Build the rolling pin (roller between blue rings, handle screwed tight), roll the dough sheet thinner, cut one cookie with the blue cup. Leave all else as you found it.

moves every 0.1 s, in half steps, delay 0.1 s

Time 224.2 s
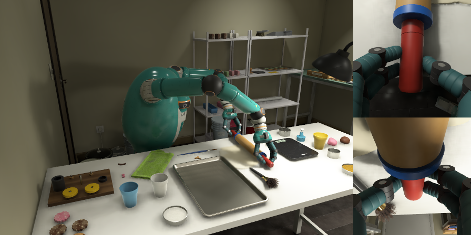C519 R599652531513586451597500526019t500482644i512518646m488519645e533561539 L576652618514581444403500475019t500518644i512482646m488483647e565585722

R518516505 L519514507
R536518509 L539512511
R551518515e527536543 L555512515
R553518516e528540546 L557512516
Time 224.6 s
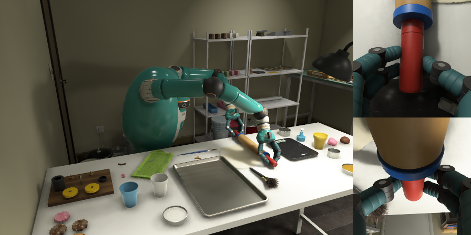C519 R607652533513586451597500525019t500482644i512517646m488519645e537566545 L583653619514581443403500475019t500518644i512482646m488483647e565584723

R541520512e521538538 L545514514
R508520502 L512514504
R476518494t500525488i500481492m500481493 L478514495
R451520486 L454514488
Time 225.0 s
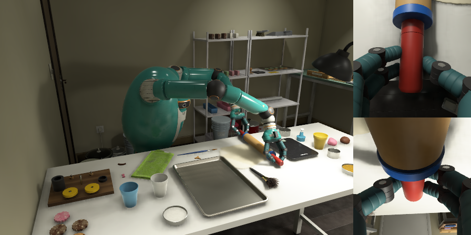C519 R609652534513586451597500526019t500482644i512517646m488519645e538568547 L585653620515581443403500475019t500518644i512481646m488483647e565583723

R439520483 L443514484
R445520485 L446514486
R461516489 L464514491
R495516497 L498514499
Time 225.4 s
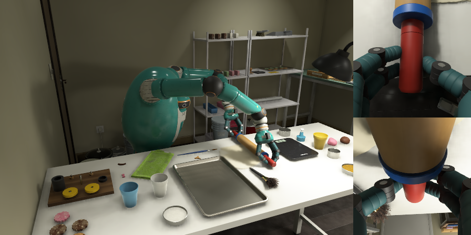C519 R600652531514586451597499526018t500483643i512517646m488520645e534562540 L577653618515581443403500475019t500518644i512481646m488483647e565586723

R526516506 L529514508
R549516514 L554514514
R557516516 L562514516
R549514514 L554512514
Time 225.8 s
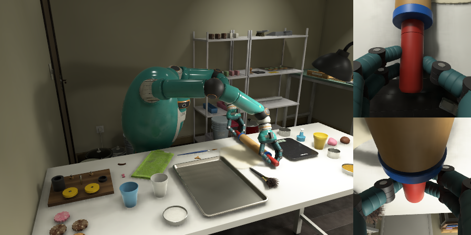C519 R609652534513586451597500526018t500483643i512517646m488520645e538568546 L586653620515581443403500475019t500518644i512482646m488483646e565584723

R535510511 L539508511
R525506508 L528502507
R520500505t500518493i500486495m500484495 L521498506t500480491i500517494m500516493
R512500504t500506498i500495499m500494499 L514498503t500493497i500506498m500506498
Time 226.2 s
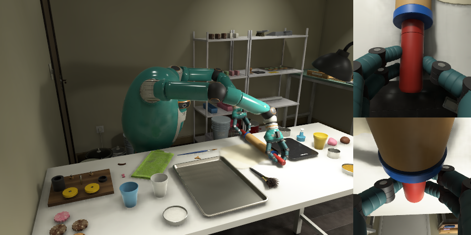C519 R616652535512586451597501526019t500483643i512517646m488520645e541573552 L593652622514582444403500475019t500519644i512482646m488483647e565583723

Rt500499500i500501500m500501500 Lt500501500i500499500m500499500
Rt500498500i500502500m500502500 Lt500502500i500498500m500498500
Rt500497499i500503499m500503499 Lt500503500i500497500m500497500
Rt500497500i500503499m500504500 Lt500503500i500496500m500496500
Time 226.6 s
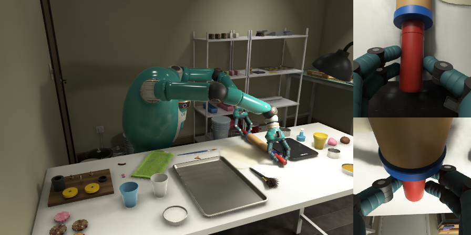C519 R616652535513586451597500526024t500480644i512520647m488522645e541573552 L593652622514582444403500475025t500522645i512479646m488480647e565583723

Rt500490501i500510500m500508501 Lt500510500i500491500m500488499
Rm500506501 Lm500490499
Lt500506501m500493500
Rt500496501i500503500
